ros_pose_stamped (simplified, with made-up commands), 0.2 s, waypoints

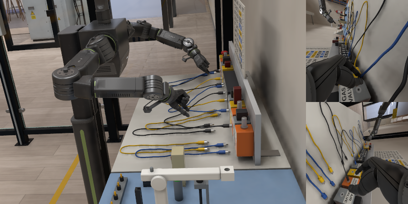R 419 -402 171, 64 2 -76, 0 100 3, 20, tips 13 17 105, 13 62 106, 5 37 62, -8 34 55, -18 32 50. L 519 344 76, 64 -2 -77, 0 100 -2, 0, tips 11 -29 105, 15 -43 105, 6 -38 53, -9 -35 48, -18 -35 43. Base. Camera 476 -1630 721, -13 92 -38, 99 10 -10
right_pose: {position: {x: 0.4190, y: -0.4021, z: 0.1713}, orientation: {x: 0.007, y: 0.939, z: 0.014, w: 0.343}}
right_gripper: {position: 0.0197}
right_thumb: {thumb_x: 0.0127, thumb_y: 0.0169, thumb_z: 0.1046}
right_index: {index_x: 0.0129, index_y: 0.0616, index_z: 0.1055}
right_middle: {middle_x: 0.0055, middle_y: 0.0368, middle_z: 0.0622}
right_ring: {ring_x: -0.0081, ring_y: 0.0339, ring_z: 0.0554}
right_little: {little_x: -0.0183, little_y: 0.0325, little_z: 0.0503}
left_pose: {position: {x: 0.5186, y: 0.3438, z: 0.0756}, orientation: {x: -0.005, y: 0.940, z: -0.011, w: 0.342}}
left_gripper: {position: 0.0000}
left_thumb: {thumb_x: 0.0109, thumb_y: -0.0290, thumb_z: 0.1052}
left_index: {index_x: 0.0148, index_y: -0.0427, index_z: 0.1054}
left_middle: {middle_x: 0.0056, middle_y: -0.0381, middle_z: 0.0529}
left_ring: {ring_x: -0.0085, ring_y: -0.0349, ring_z: 0.0476}
left_little: {little_x: -0.0180, little_y: -0.0347, little_z: 0.0434}
base: {forward: 0.0000, left: 0.0000, turn_left: 0.000}

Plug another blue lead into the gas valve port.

right_pose: {position: {x: 0.4188, y: -0.4018, z: 0.1713}, orientation: {x: 0.007, y: 0.939, z: 0.015, w: 0.343}}
right_gripper: {position: 0.0196}
right_thumb: {thumb_x: 0.0124, thumb_y: 0.0163, thumb_z: 0.1042}
right_index: {index_x: 0.0129, index_y: 0.0619, index_z: 0.1057}
right_middle: {middle_x: 0.0055, middle_y: 0.0369, middle_z: 0.0624}
right_little: {little_x: -0.0182, little_y: 0.0324, little_z: 0.0503}
left_pose: {position: {x: 0.5235, y: 0.3407, z: 0.0651}, orientation: {x: -0.003, y: 0.940, z: -0.012, w: 0.342}}
left_thumb: {thumb_x: 0.0135, thumb_y: -0.0403, thumb_z: 0.1022}
left_index: {index_x: 0.0151, index_y: -0.0349, index_z: 0.1026}
left_middle: {middle_x: 0.0056, middle_y: -0.0376, middle_z: 0.0543}
left_ring: {ring_x: -0.0088, ring_y: -0.0347, ring_z: 0.0477}
left_little: {little_x: -0.0175, little_y: -0.0340, little_z: 0.0439}
